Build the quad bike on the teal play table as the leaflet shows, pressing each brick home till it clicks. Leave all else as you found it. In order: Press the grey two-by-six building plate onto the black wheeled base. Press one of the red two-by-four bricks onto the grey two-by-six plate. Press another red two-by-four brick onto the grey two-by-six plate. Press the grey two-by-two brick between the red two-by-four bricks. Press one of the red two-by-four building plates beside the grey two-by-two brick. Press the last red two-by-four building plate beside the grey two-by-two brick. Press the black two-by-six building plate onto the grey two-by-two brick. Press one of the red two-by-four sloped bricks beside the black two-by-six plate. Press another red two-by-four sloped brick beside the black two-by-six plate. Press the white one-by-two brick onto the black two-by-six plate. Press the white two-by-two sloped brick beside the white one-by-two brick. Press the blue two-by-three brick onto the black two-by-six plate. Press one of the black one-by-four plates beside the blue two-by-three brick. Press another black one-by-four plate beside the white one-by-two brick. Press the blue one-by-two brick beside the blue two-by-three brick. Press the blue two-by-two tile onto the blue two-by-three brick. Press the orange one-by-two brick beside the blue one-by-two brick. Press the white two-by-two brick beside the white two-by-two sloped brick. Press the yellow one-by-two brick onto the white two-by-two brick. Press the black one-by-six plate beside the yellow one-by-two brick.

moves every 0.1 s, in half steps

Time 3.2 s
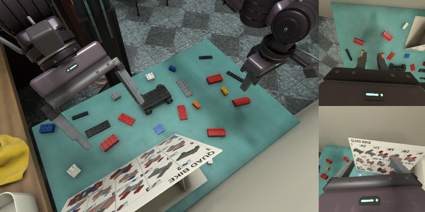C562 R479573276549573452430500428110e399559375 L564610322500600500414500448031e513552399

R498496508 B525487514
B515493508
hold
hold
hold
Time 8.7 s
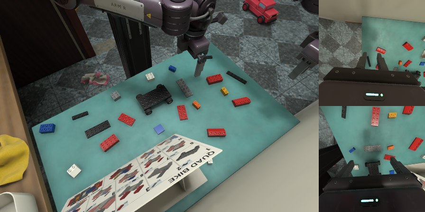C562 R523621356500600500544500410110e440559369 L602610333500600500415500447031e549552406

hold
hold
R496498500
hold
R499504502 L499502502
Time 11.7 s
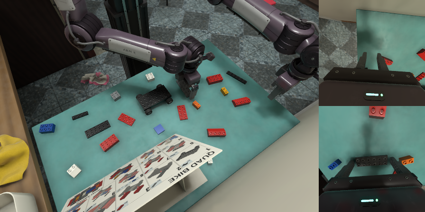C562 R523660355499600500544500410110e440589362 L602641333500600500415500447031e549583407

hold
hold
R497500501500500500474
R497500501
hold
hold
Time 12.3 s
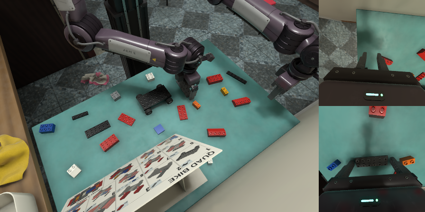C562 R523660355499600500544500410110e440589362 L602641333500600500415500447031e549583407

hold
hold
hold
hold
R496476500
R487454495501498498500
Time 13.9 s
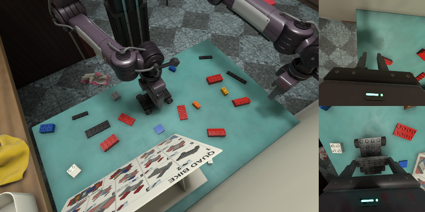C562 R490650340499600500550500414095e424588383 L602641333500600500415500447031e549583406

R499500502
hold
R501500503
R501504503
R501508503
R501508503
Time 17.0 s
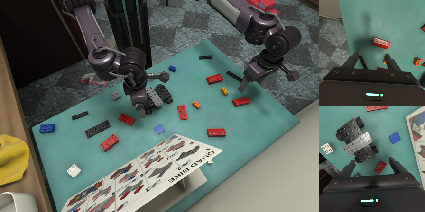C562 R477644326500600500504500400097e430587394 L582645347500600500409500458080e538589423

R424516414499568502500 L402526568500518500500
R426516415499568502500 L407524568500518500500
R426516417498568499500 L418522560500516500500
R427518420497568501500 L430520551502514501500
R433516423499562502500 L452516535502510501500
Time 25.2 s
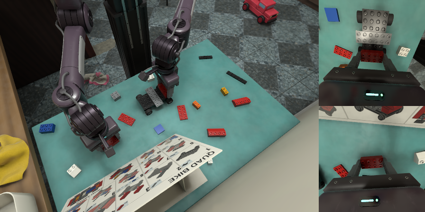C562 R450659294500600500424500435062e430590378 L501650347499600500450500587063e531590432

hold
L501502503
L501498503
hold
L501496503
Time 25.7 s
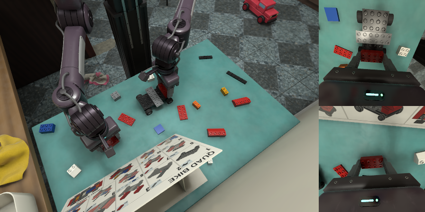C562 R450659294500600500424500435062e430590378 L501650347499600500450499587062e531590432

hold
hold
hold
L483490498
L464482494
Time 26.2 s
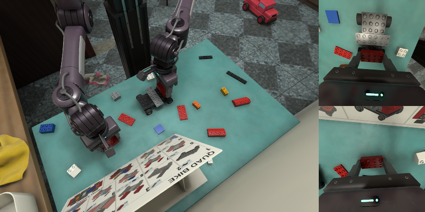C562 R450658294500600500424500435062e430590379 L499648346499600500450500587062e530590431

L447482489501500498500
L440488488
L454502489
L473514495
L491512500
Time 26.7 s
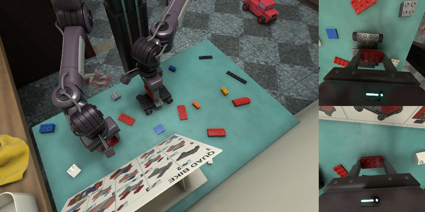C562 R450659294500600500424500435062e430590379 L488648343500600501450499587062e527590424

hold
L501502503
hold
hold
hold
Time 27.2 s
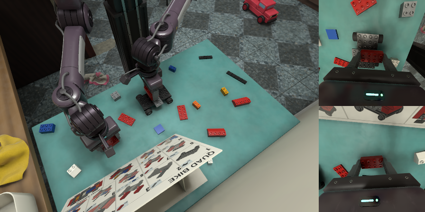C562 R450659294500600500424500435062e430590379 L487648343500600501450500587062e527589424

hold
L517494507
L535486512
R501498503 L551486516
L559492518
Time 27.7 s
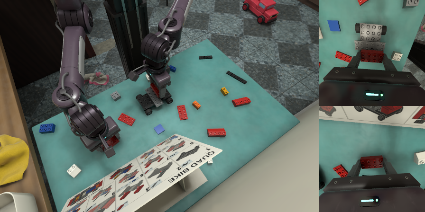C562 R450659294500600500424500435062e430590379 L496646345500600501450499587062e528590428

L545506513
L526518507
L510514503
hold
hold
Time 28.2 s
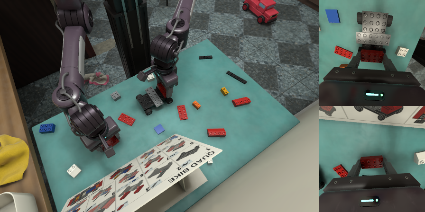C562 R450659294500600500424500435062e430590379 L501649346500600501450499587062e530590431

hold
L501502503
L501506503
L501508503
L499508502
L501518503
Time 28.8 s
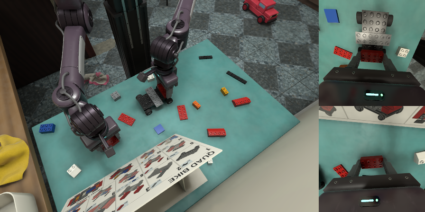C562 R450659294500600500424500435062e430590379 L501650346500600501450499587062e531590431

L503530504
L504532505
L506530506
L508520507
L506502506
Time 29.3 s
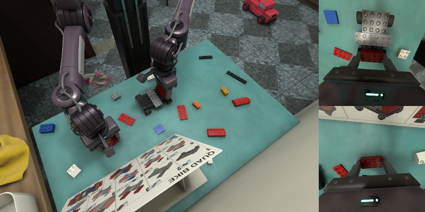C562 R450659294500600500424500435062e430590378 L500651346500600500450500587063e531590430

L504500505
hold
hold
hold
L501500503
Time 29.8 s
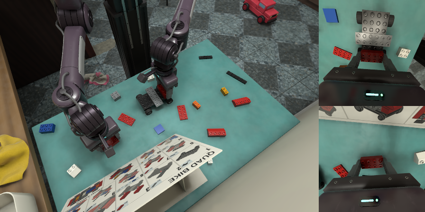C562 R450659294500600500424500435062e430590379 L501651346500600501450500587063e531590430

L501500503500498500510
L501500503500498500508
hold
hold
hold
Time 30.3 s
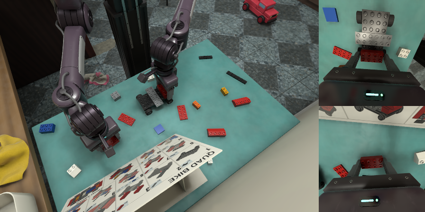C562 R450659294500600500424500435062e430590379 L501651347500600501449500586071e531590431

hold
R501496503500498500500 L501496503
R506480510500488500500 L503480506
R514466521500474500500 L511464513499496502500
R530464541500458500500 L537466533499486502500
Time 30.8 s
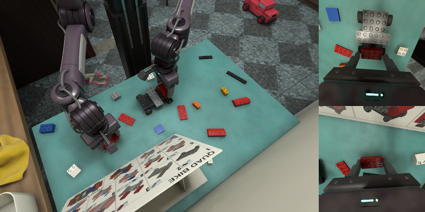C562 R451655296500600500431500428062e432590381 L502647347500600501448499586071e530590433

R543470559500444500500 L563476556500476500500
R548476567500436500500 L580484570500470500500
R550480568500436500500 L585486575500470500489
R551484566500436500500 L586488576501470498500
R551488566502436501500 L587490574499468497500
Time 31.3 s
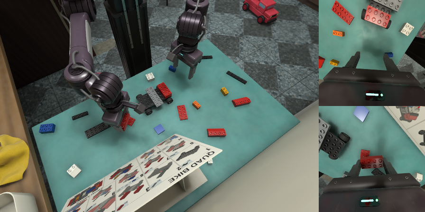C562 R464648313500600499482499402062e430588390 L522642365499600500428499569071e530587455

R550490568502436501500 L585490573499468497500
R550490568500436500500 L585490573500468500500
R549492565501440498500 L584490572500468500500
R546496559501444498500 L580490570501470498500
R534506543501458498500 L572490561501474498500
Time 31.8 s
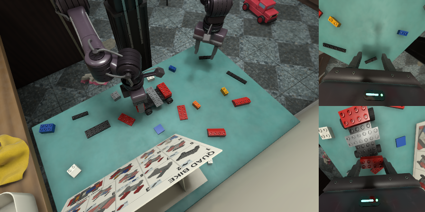C562 R478646331500600499540499408062e424586393 L546639385500600499410500544060e516579470

R518514526500474500500 L558492552501478498500e446484498
R508512511500488500500 L540498535501486498500e466490495
L524504520500492500500e482496495
R499500502 L510504510500496500500e494500499
Le502500501
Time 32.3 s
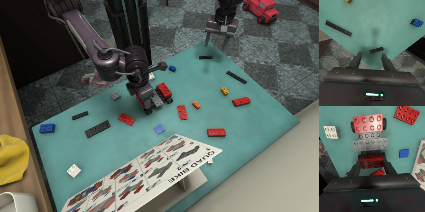C562 R480649334500600499551499414062e420587389 L556639394500600500406500533060e506576468

hold
hold
hold
hold
R497500501 L497500501
L496500500
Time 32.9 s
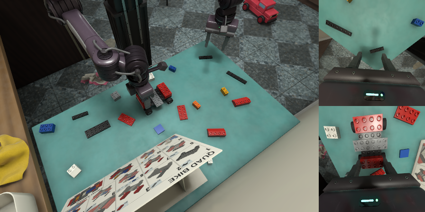C562 R480649334500600499551499414062e420586388 L556639394500600500406500533060e506576469

hold
hold
hold
R500502500
R502506501503500499500
R502508501
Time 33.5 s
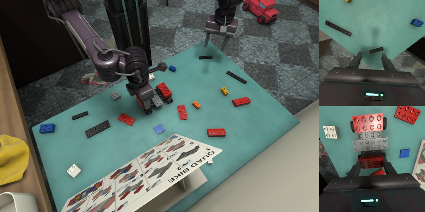C562 R480649334500600500551500414062e420587388 L556639394500600500406500533060e507576469

R500508500
R500516500
R500526500
R498526499
R497520501
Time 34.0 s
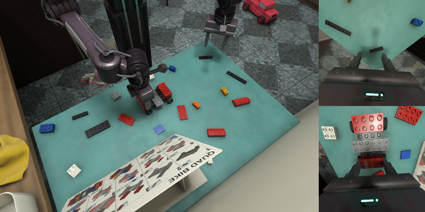C562 R481651334500600500551500414062e419587385 L555639394500600500406500533060e507576469

R498512499500500500500
R496502498
R496500500
hold
hold
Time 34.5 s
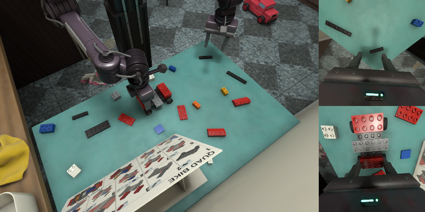C562 R480651334500600500551500414062e418587386 L556639393500600500406500533060e507576469

hold
hold
hold
hold
R500500500500500500510
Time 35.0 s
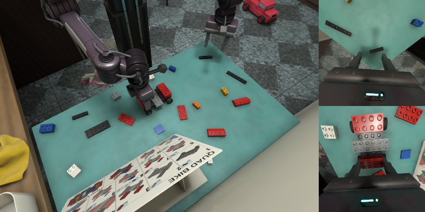C562 R480651334500600500551500414062e418587386 L556639394500600500406500533060e507576469

R500500500500500500508
hold
hold
hold
hold
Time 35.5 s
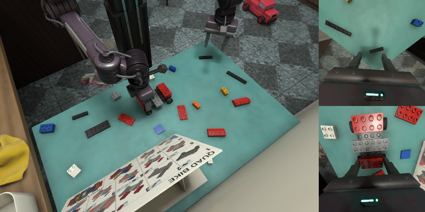C562 R480651334500600500551500414070e418587386 L556639393500600500406500533060e507576469

hold
hold
Re495496518
hold
Re490492519
R499498502
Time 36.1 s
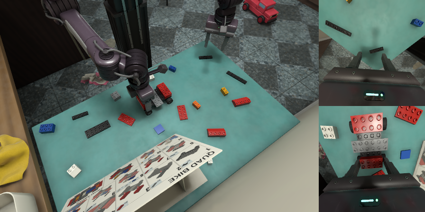C562 R480651334500600500551500414070e417586389 L556639394500600500406500533060e507576469

Re488492514
R494484499500504500500
R486462497500512500500
R461454484498530499500
R430460469498552499500
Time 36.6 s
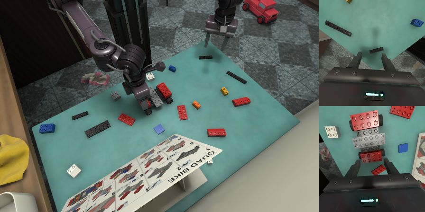C562 R476644332501600500541500409070e420584398 L556639394500600500406500533060e507576469

R436476475500546500500e522486544
R469492490e496492516
R492498498499504502500e479496498
Re476498494
R500500500e478498495
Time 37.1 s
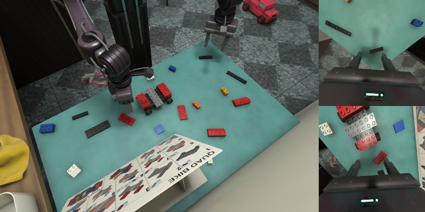C562 R468641328500600500521500402070e420581404 L556639394500600500406500533060e507576469

R497500501500502500489e482496495
R472492489500520500500e503494511
R437482473500544500500e530494525
R435484474500544500500
R455494483500532500500
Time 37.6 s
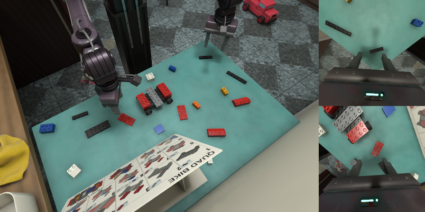C562 R458639324501600500497500400059e424580408 L556639394500600500406500533060e507576469

R476498489499516502500
R490500497499506502500
hold
hold
hold
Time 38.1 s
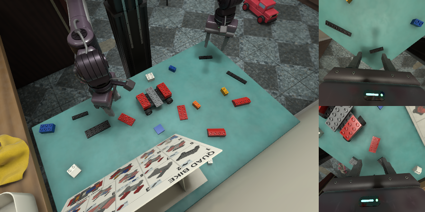C562 R455639323500600500489500401059e425580408 L556639394500600500406500533060e507576469

hold
R494506520500520500488
R489516542500540500500
R485526558500556500500
R484534564500564500500
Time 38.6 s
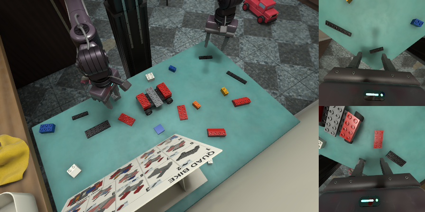C562 R453643332500600500458500409047e420576413 L556639394500600500406500533060e507576469

R483538566500566500500
R483538561500562500500
R486534547500550500500
R491526534500534500500
R496514516500516500500
